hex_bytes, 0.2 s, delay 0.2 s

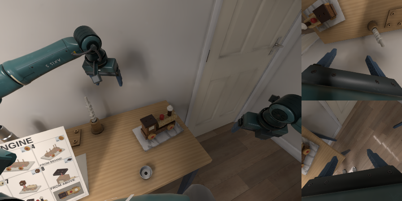R 377 450 320, 10 94 31, 95 0 -32, 90. L -177 331 491, 3 94 35, -100 0 8, 90. Base. Head 17 41. Camera 1432, 0 66 75, 100 0 0

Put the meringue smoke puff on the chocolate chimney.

done
